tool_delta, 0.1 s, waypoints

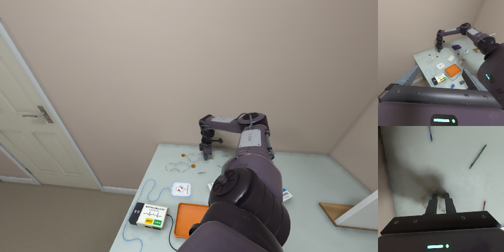R 113 642 617, 0 100 0, 10 0 -99, 18. L -341 129 109, 60 49 63, 73 -1 -69, 110. Base. Camera 654, 0 53 85, 100 0 0

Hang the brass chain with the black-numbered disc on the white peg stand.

R500500500501499501497 L500500500500500500500 B500500500
